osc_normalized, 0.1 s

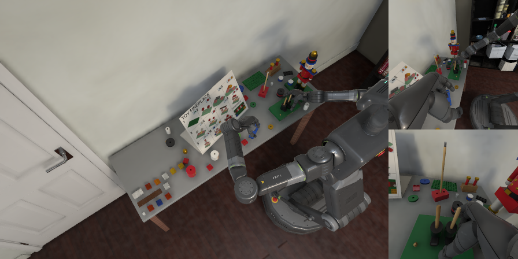R 465 -135 66, 14 38 -91, 95 -32 1, 67, tips 15 -9 124, 16 103 125, 6 43 74, -10 40 66, -21 39 60. L 334 269 332, -41 -29 -86, -57 82 0, 27, tips 15 -18 125, 15 -76 126, 7 -44 74, -10 -40 66, -21 -39 60. Base. Camera -108 810 1684, 42 -19 -89, -55 -83 -8

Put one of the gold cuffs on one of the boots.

[-0.013, -0.017, 0.117, 0.000, 0.000, 0.031, -0.07, 0.001, 0.018, -0.002, 0.003, -0.027, -0.006, 0.000, 0.000, 0.000, 0.000, 0.000, 0.000, 0.000, 0.000, 0.000, 0.000, 0.000, 0.000, 0.000, 0.000, 0.000, 0.43, 0.000, 0.000, 0.000, 0.000, 0.000, 0.000, 0.000, 0.000, 0.000, 0.000, 0.000, 0.000, 0.000, 0.000, 0.000, 0.000, 0.000, 0.000]
